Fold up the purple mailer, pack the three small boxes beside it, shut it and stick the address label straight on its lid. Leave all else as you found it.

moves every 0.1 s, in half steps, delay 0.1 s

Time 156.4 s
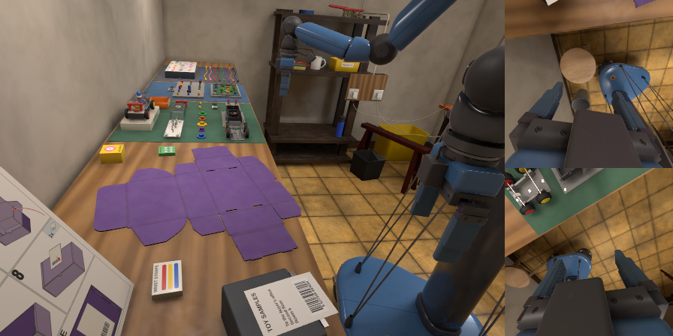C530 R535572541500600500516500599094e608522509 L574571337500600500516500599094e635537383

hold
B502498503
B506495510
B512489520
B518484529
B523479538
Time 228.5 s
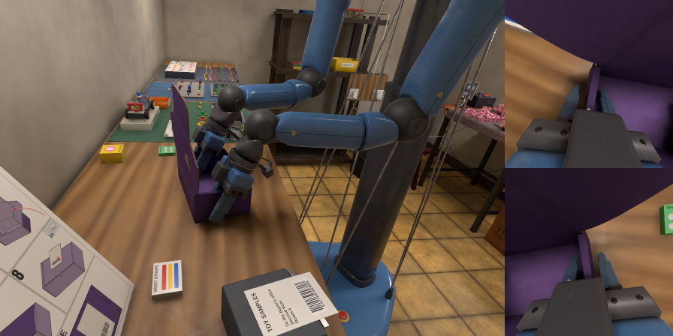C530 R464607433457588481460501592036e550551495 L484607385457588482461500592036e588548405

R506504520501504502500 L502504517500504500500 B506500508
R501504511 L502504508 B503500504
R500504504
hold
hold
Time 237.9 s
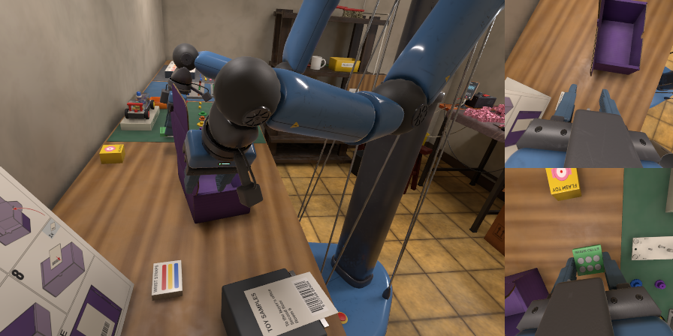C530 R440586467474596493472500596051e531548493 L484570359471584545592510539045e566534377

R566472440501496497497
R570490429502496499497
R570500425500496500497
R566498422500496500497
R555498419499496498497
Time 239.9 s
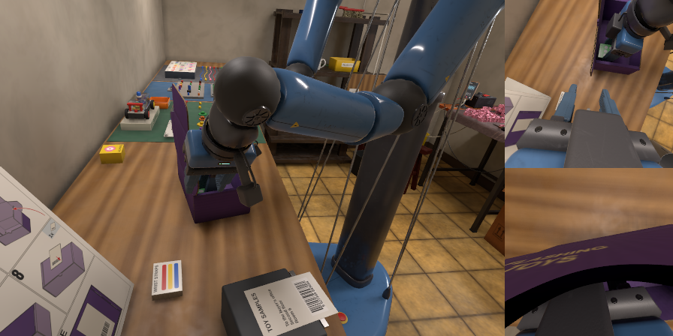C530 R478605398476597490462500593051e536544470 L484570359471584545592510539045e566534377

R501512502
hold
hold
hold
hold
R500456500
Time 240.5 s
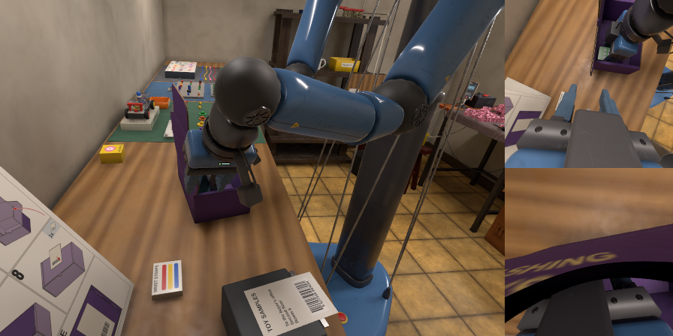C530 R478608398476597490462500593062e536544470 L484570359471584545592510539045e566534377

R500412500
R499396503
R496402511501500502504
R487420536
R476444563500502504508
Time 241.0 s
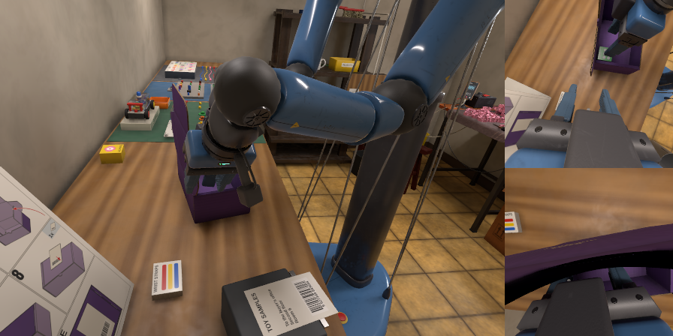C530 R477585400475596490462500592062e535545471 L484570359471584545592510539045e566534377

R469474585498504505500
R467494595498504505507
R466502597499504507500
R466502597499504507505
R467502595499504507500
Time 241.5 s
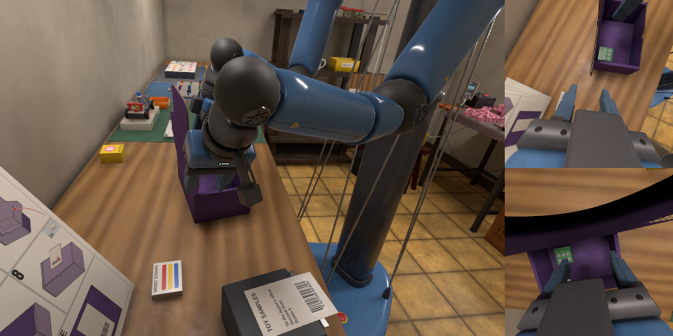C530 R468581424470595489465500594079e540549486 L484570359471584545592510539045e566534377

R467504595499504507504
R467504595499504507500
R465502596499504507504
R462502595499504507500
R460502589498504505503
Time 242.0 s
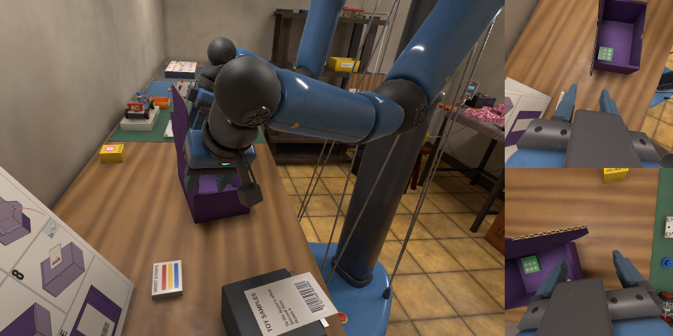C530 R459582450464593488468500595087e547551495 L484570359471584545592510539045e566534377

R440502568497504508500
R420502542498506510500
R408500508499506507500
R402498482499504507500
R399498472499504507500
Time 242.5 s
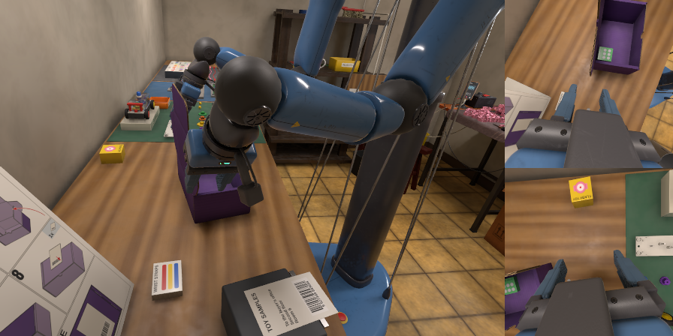C530 R439582462458590488472500596090e535549493 L484570359471584545592510539045e566534377

R401498471499504507500
R403496470497504508500
R410496471496504506500
R445496483
hold
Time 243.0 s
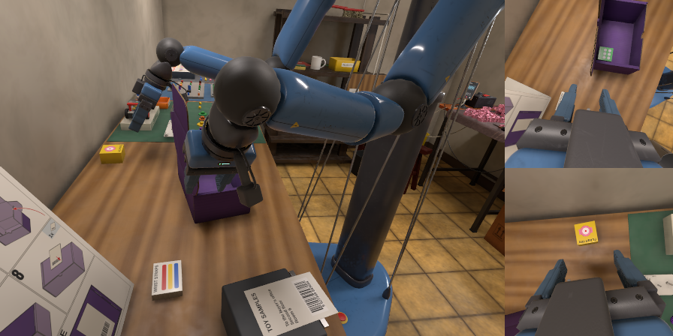C530 R413582455452587488475500597090e516542487 L484570359471584545592510539045e566534377

R501500497
hold
R499504498
R480534492
R460566487
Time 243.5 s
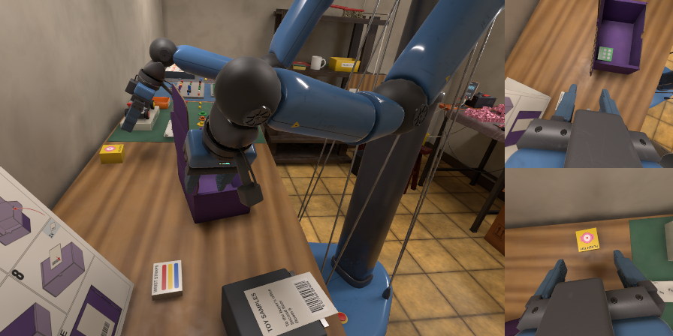C530 R412583454452587488475500597090e514541486 L484570359471584545592510539045e566534377

R451582487
R452582488
R462570490
R471554492
R479536495
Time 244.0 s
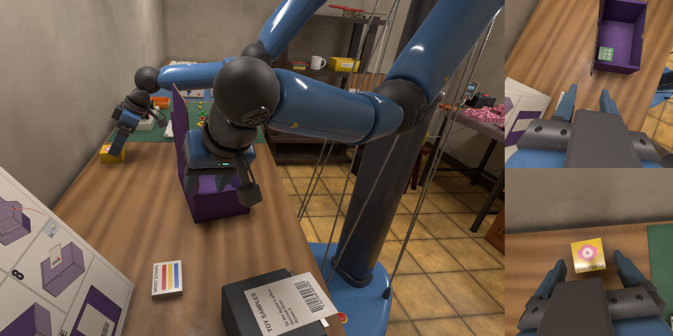C530 R400604451452587488475500597090e500531482 L484570359471584545592510539045e566534377

R487520497
R495508498
hold
hold
R500500500501500502497
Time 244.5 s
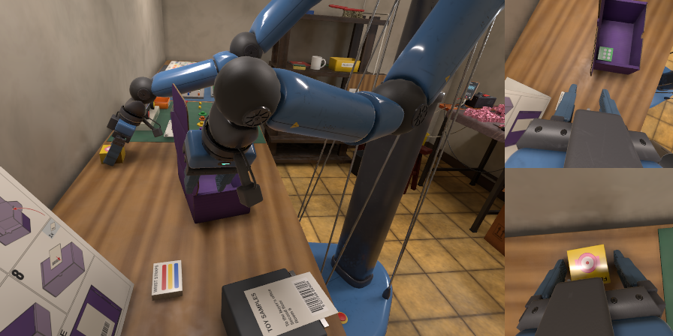C530 R398608450452587488475500597090e497527481 L484570359471584545592510539045e566534377

hold
hold
hold
R502498499500500500497
R502498499500500500497
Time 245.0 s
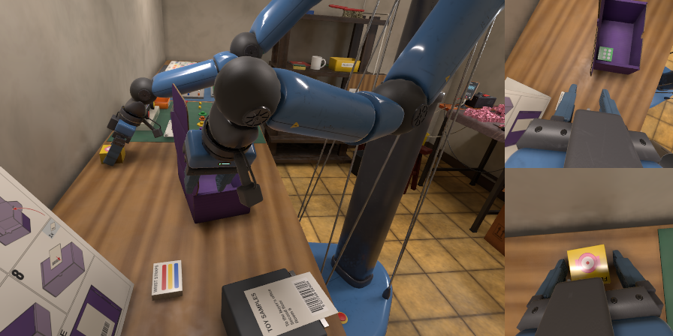C530 R398608450451587488475500597085e497528480 L484570359471584545592510539045e566534377

R500498500500500500497
R501500502500500500497
R501500502500500500497
R500500500500500500497
R500498500500500500497
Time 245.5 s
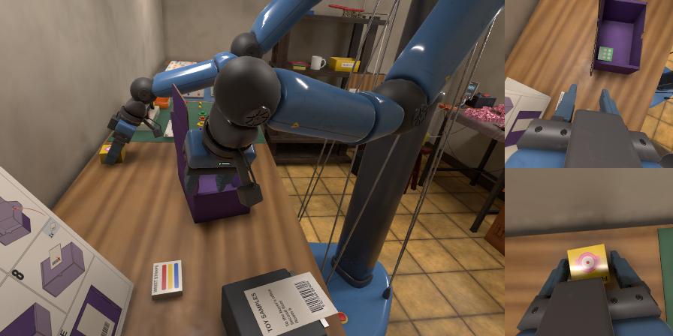C530 R398608450451587488475500597078e497528480 L484570359471584545592510539045e566534377

R500498500500500500497
R500500500500500500497
R500500500500500500497
R500498500500500500497
R500498500500500500497
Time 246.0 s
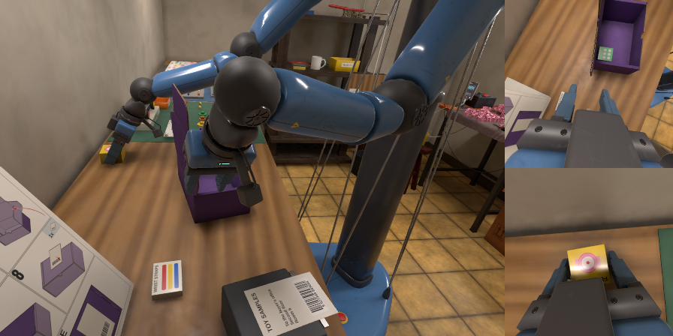C530 R398608450451587488475500597070e497528480 L484570359471584545592510539045e566534377

R501500502500500500497
R501500502500500500497
R500498500500500500497
R502498499500500500497
R502500499500500500497
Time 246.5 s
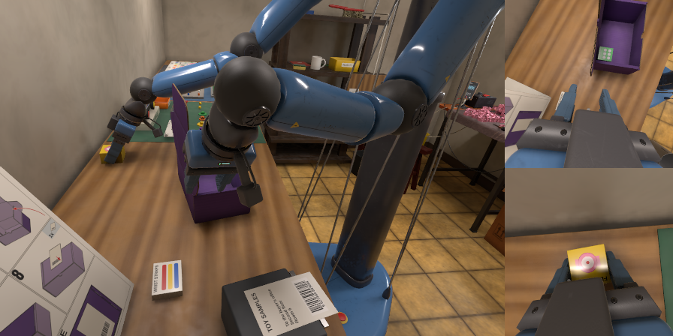C530 R398608450452587488475500597064e497528480 L484570359471584545592510539045e566534377

R500500500
R500498500498500501497
R500498500498500501497
R501500502500500500497
R500500500500500500497
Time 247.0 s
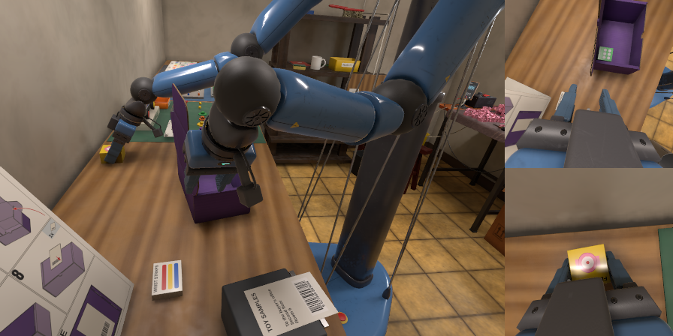C530 R398608450451586488475500597063e497528481 L484570359471584545592510539045e566534377

R500500500500500500497
R500500500500500500497
R503494501500500500497
R508466503500500500497
R516436505500500500497
R523416506500500500497
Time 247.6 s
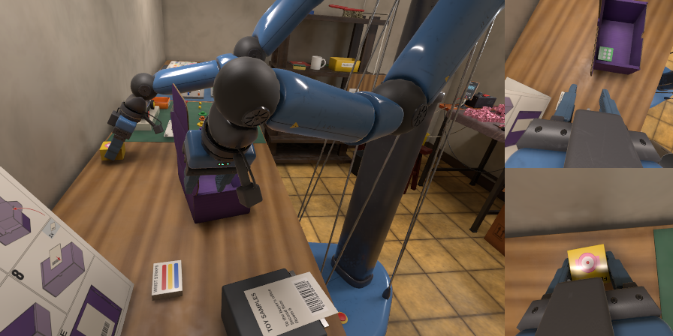C530 R399601450451587488475500597063e502532482 L484570359471584545592510539045e566534377

R530408507500500500497
R543412510500498500497
R564432517500498500497
R583458523500498500497
R596482526499496498497
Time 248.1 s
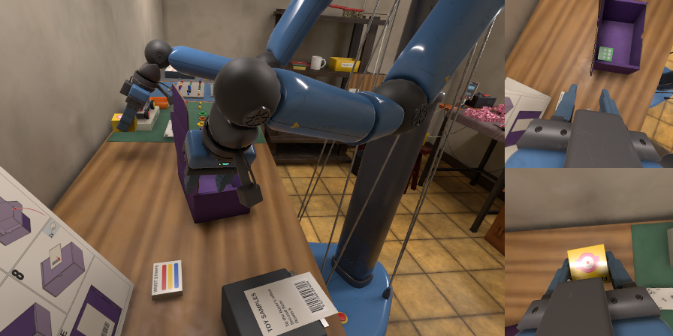C530 R414581454451586487474500597063e518542487 L484570359471584545592510539045e566534377

R601496528499496498497
R602500530500496500497
R603500527502496499497
R603502527502496499497
R598502509500494500497
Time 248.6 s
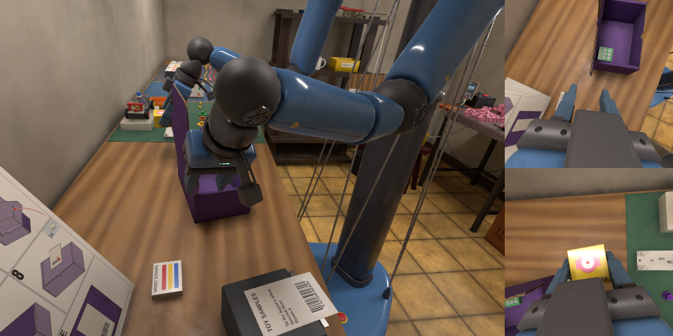C530 R442580462452586485470500596063e543551496 L484570359471584545592510539045e566534377

R589500473500494500497
R573498441499496498497
R552496416499496498497
R539496403500494500497
R534496398500494500497
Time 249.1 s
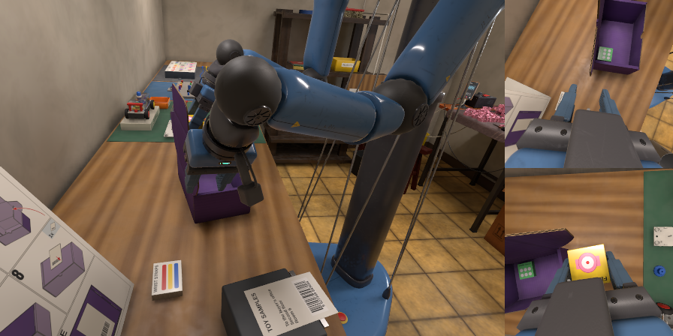C530 R460579445453586483466500594063e552551498 L484570359471584545592510539045e566534377

R535496400499496498497
R535494400499496498497
R534510407500496500497
R529540423500496500500
R519570448
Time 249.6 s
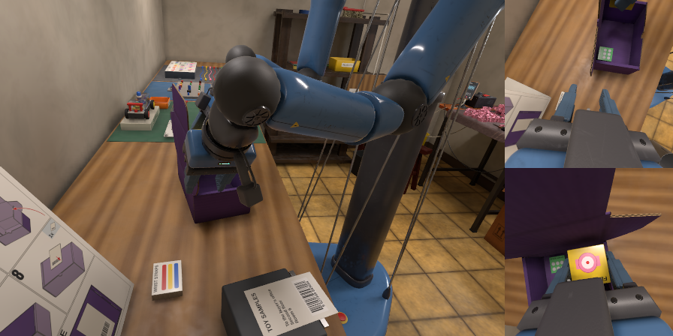C530 R469583420453587482463499593063e547550490 L484570359471584545592510539045e566534377

R508590476
R502592495
R500578504
R500558504
R501536502
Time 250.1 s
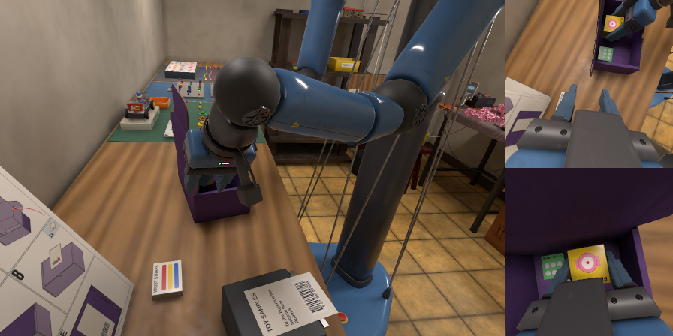C530 R470604417454587481462500593063e547551490 L484570359471584545592510539045e566534377

R501520502500498500511
R501508502
hold
hold
hold
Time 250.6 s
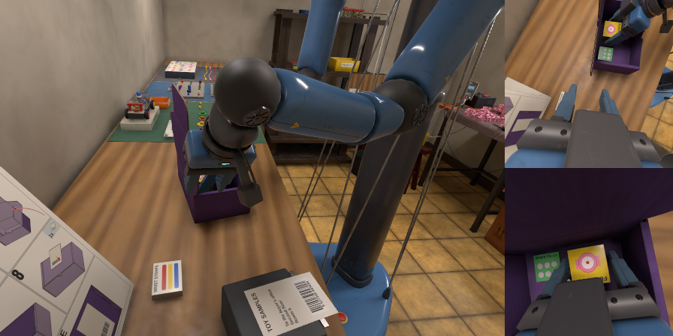C530 R470607417454587481461500592074e547551490 L484570359471584545592510539045e566534377

hold
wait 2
R500456500 L497504495498486496505
R500412500 L494508487499472494509
R499396503 L494508487501466493500
R499402507500500500497 L494510487498466492514
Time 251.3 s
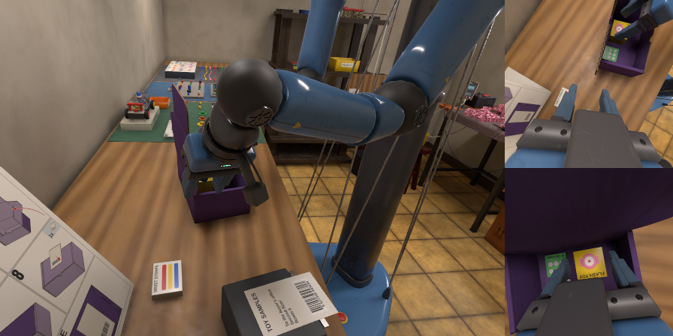C530 R470592417454587481461500592074e547551490 L483572357467586540584507554045e567535378

R493422517500490500500 L493510486498466492500
R487446529501480502497 L493510486498466492507
R486468538502472504497 L493510486498466492500
R486484543500468504497 L494510487498466492504
R486490547500466504497 L494508487498466492500
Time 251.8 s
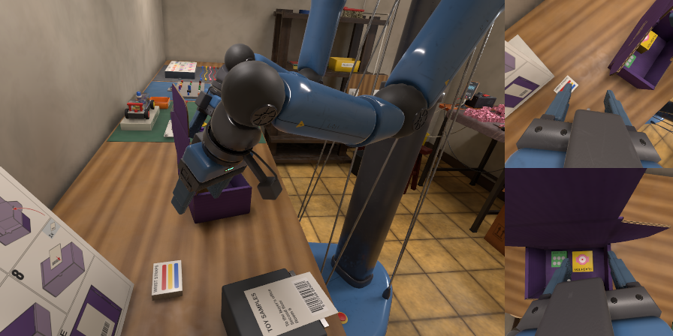C530 R467578425457586472444499583068e549551494 L481575353463589527563502578067e568537380

R484494548500464504497 L494510487500466491505
R484494548502464504497 L496510487499466494500
R485496550502466504497 L495510485499466494504
R485496550501466506497 L495510485498466492500
R483494551501466506497 L495510485498466492505
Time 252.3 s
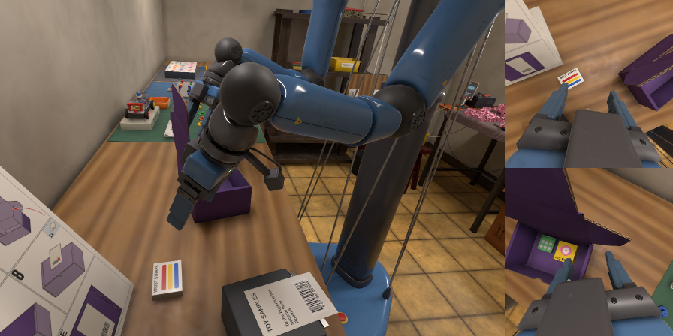C530 R463577439465584459420496560060e551551498 L479578349463592514534499594076e568537382

R485494550502466504497 L496508487498466492500
R485494550502464504497 L496508487500466491504
R483494547502464504497 L496510487500468491500
R481494543502466504497 L496512487498468492505
R481492530502466504497 L496510487498466492500
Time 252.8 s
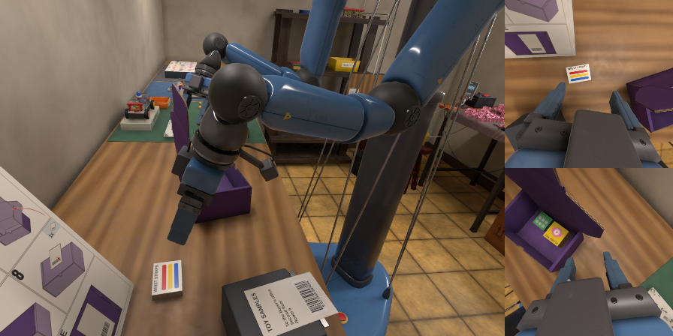C530 R458575452477583450405492530053e546551498 L478580345468595502503498600090e566536382

R481492516502464504497 L496508487498466492504
R479492506500464504497 L497508486498466492500
R478492500500466504497 L498510487499468494500
R479490495502466504497 L499504494500482496500
R478488491502466504500 L499500498499494498500
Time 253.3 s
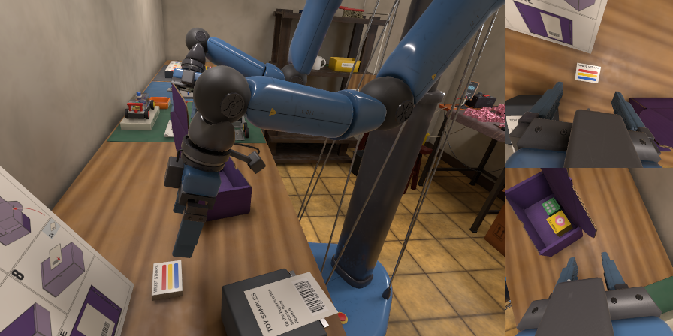C530 R452573454492583445401488497045e533549497 L477583342475597494475500597094e563534382

R476488492500466504500
R476490492500466504500
R476490492502466504500
R479490493502468504500
R487492497502480504500
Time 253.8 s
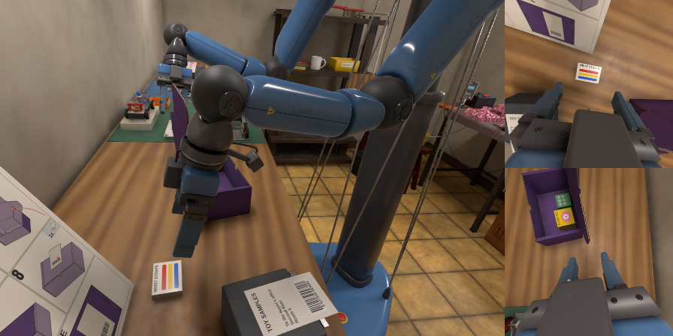C530 R446570451507584446408485465045e518543494 L477583342475597493474500597094e563534383

hold
hold
R502500499
hold
R500500500
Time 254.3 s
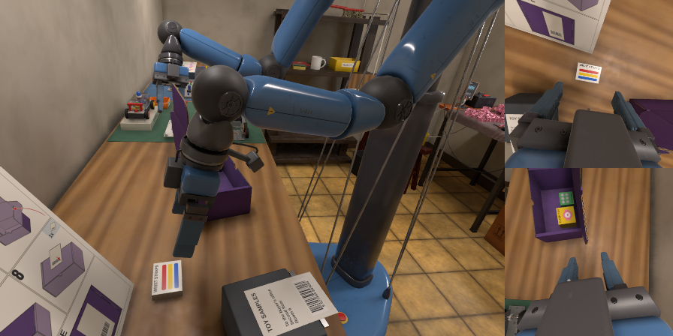C530 R445570451508584446409484462045e517543494 L477583342475597493474500597094e563534383

L495518498
L489550496
L484572495
L481580494
L479574495
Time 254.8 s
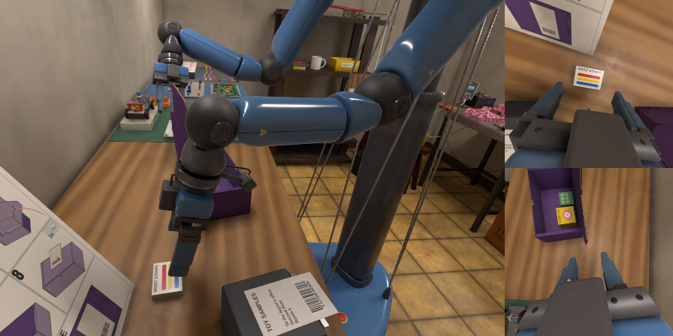C530 R445570451508584446409484462045e517543494 L474597341475597493474500597094e559531381

L483564497
L487548497
L492532497
L496518497
hold
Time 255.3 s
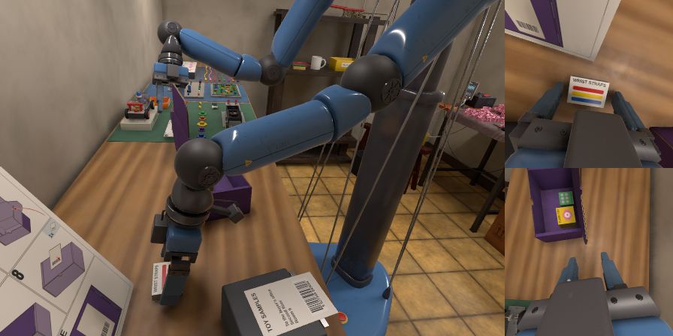C530 R445570451508584446409484462045e517543494 L471609340475597493474500597094e552524378

L500500500
L500498500500500500497
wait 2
L500500500500500500497
hold
L501500502500500500497
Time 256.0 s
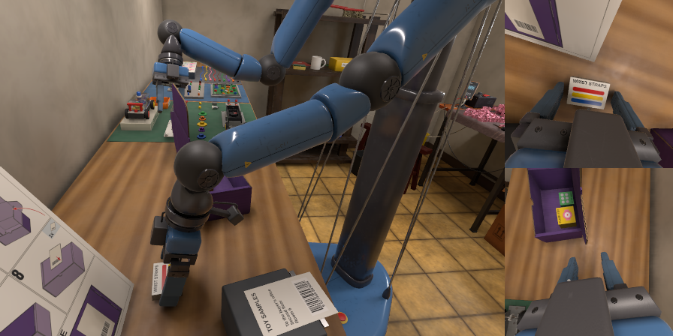C530 R445570451508584446409484462045e517543494 L470609340475597493474500597091e552524378

hold
L500498500500500500497
L500498500
L502500499500500500497
hold
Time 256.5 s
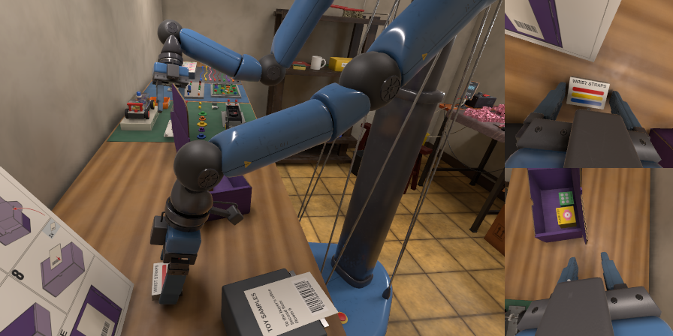C530 R445570451508584446409484462045e517543494 L470609340475597493474500597082e552524378

L500500500500500500497
hold
L500498500500500500497
hold
L500498500500500500497
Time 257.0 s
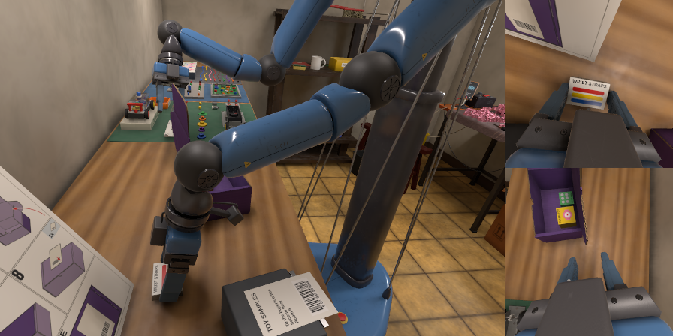C530 R445570451508584446409484462045e517543494 L470609340475597493474500597076e552524378

hold
L500500500500500500497
hold
L501500502500500500497
hold
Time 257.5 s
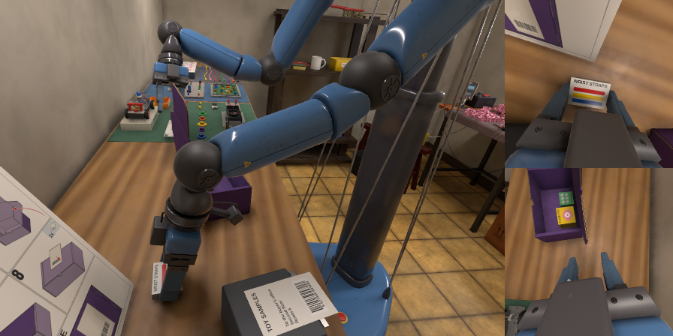C530 R445570451508584446409484462045e517543494 L470609340475597493474500597070e552524378

L500500500500500500497
L502500499500500500497
L502500499500500500497
L500500500500500500497
L500500500500500500497
L500500500500500500497
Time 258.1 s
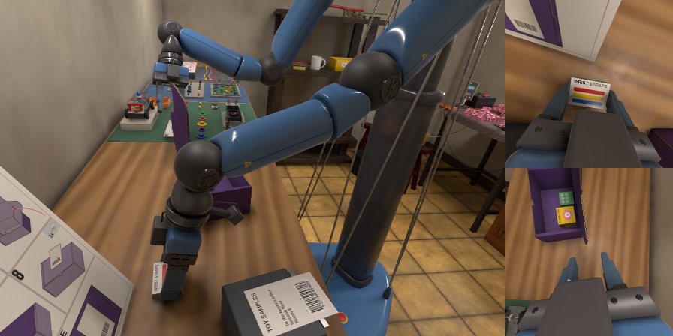C530 R445570451508584446409484462045e517543494 L471609340475597493474500597069e552524378

L500494500500500500497
L504462500500500500497
L510426502500500500497
L516406505500500500497
L522398509500500500497
L538414519500498500497
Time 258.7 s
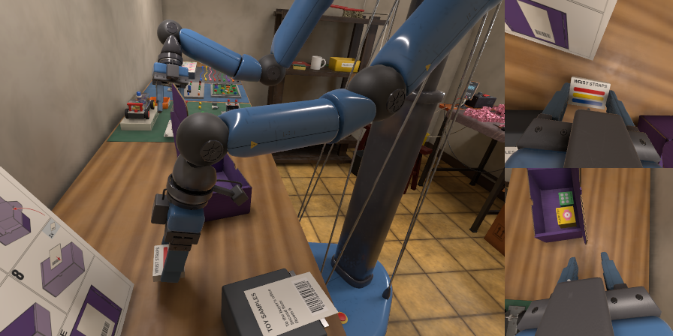C530 R445570451508584446409484462045e517543494 L473593341475597493474500597069e560532382

L563440533500496500497
L584468547502496499497
L592488555502496499497
L580498567500494500497
L557498583500494500497
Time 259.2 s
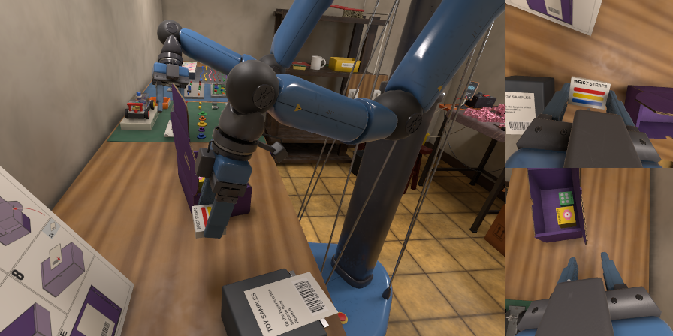C530 R445570451508584446409484462045e517543494 L492581352475596492471500596069e579545392

L527496598502494499497
L499498606501494497497
L482498607499496498497
L477496606500496500497
L479494605502496499497
